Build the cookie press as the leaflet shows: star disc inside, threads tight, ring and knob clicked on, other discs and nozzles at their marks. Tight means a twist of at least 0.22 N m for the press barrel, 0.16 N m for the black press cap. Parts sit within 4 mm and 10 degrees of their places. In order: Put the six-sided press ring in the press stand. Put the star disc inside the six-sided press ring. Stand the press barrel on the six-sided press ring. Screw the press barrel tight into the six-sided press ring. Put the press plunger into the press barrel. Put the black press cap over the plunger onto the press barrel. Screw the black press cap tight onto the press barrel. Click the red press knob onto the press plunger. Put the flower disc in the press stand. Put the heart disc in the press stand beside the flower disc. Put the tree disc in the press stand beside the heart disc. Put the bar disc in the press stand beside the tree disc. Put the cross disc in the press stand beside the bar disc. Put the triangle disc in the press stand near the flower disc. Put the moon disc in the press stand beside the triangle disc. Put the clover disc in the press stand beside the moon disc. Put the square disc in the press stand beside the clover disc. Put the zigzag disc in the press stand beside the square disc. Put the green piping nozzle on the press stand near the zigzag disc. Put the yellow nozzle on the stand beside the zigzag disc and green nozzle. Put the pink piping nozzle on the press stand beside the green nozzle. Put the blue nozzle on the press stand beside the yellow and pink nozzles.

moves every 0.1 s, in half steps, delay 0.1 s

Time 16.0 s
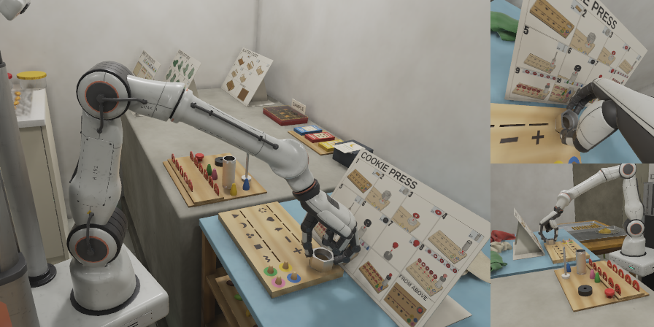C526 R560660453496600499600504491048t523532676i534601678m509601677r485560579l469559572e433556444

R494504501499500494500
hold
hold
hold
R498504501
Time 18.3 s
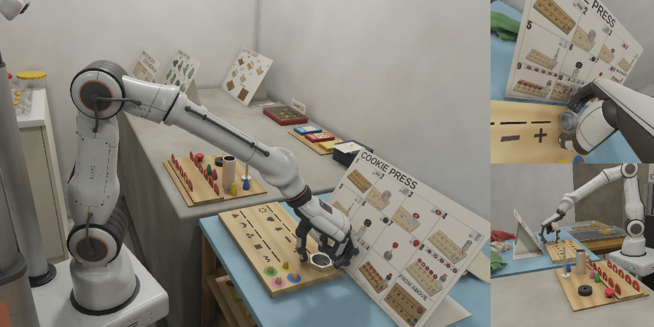C526 R559663454500600499600500491066t522523677i534610678m509610678r486558587l469556579e432556444

R498500501t500506500i499495500m500495500
Ri500495500m500495500
Rt500504500i500495500m500495500
Rt500504500i500495500m500495500
Rt500504500i500495500m499500500
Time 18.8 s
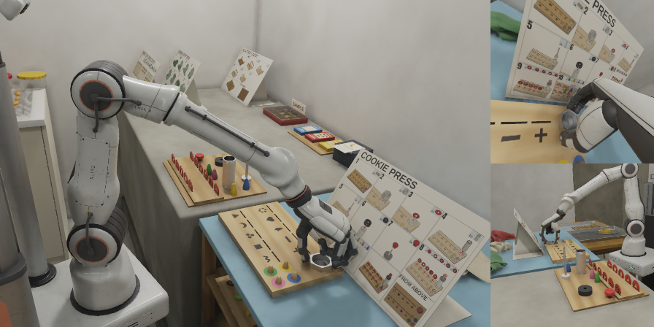C526 R559663454500600499600500491053t522529677i534604678m509604678r486557594l469556584e432556444

Rt500499500i500499500m500499500
Rt501512498i499494499m500493498r500500498l501500499
Rt502526494i498487497m500486496r500500496l501501496
R497506499t503536490i498482496m499482494r500500496
R497514499r500500496l501501496
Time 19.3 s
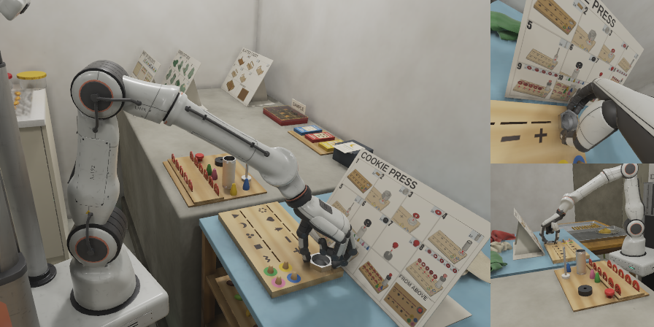C526 R559663454500600499600500491048t522532676i533602678m509602678r486557591l470556582e432556444

R498520501501500502500t503535490i498481496m499481494r500500496l501501497
R498528501r500501496l501501497
R497530499r500501496l500501497
R497532499
Rr500501496l500501497
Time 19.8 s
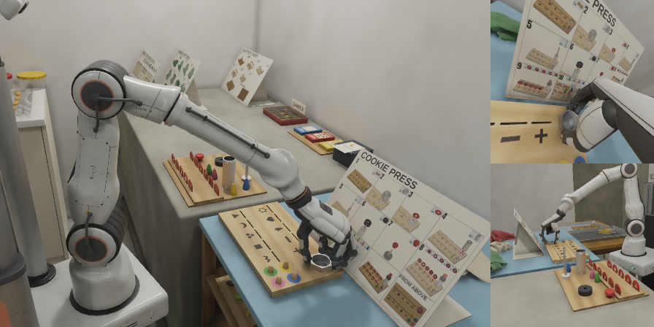C526 R559664454500600500600500491047t521532676i533601678m509601677r486558585l470558577e433556444

hold
Rr500501496l500501497
hold
R496530500r499502498
R496520500
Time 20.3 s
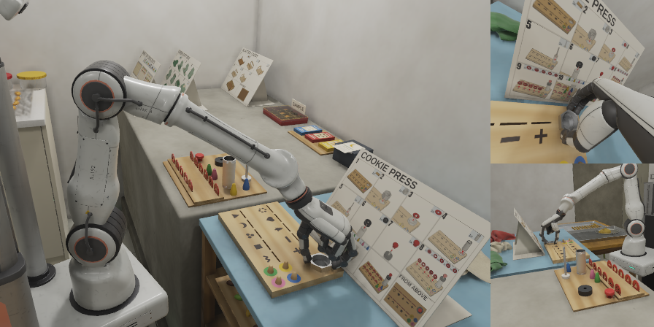C526 R559664454500600500600500491047t521532676i533601678m509601677r486559580l469559573e433556444

R496508500
R496500500
R496494500
R496492500
hold
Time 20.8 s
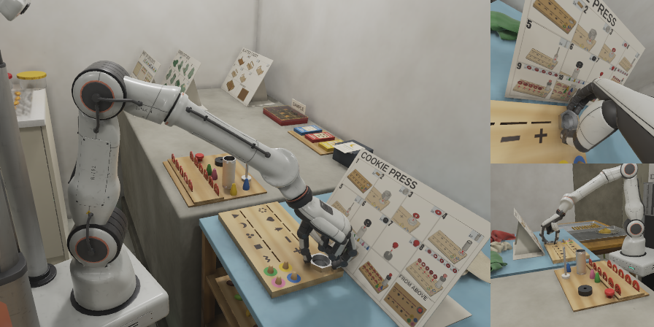C526 R559664454499600500600501491048t522533676i533602678m509602678r485560580l469559573e432556444

R497492499
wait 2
R497496499t501518496i499490498m500490497
R497500499t499500500i500499500m500499500
Rt500499500i500501500m500501500
Rt500499500i500502500m500501500
R498502501t500499500i500502500m500502500
Rt500498500i500502500m500502500
R498500501t500491500i500508500m500508500r500499502l501498503
R497498499t500490500i500511499m500511499r500497509l501497505
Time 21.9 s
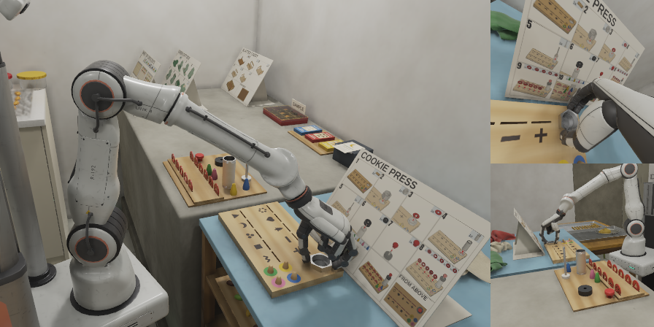C526 R559664454499600500600501491055t522529677i533605678m509605678r485560580l469559573e432556444

R497490499t500493500i500511499m499511499l501497508
R500480500i500503500m499503500r500499504
R500470500i500498500m500498500r500500503l500500504
R500466500i500496500m500496500r500500503l501500503
R500468500
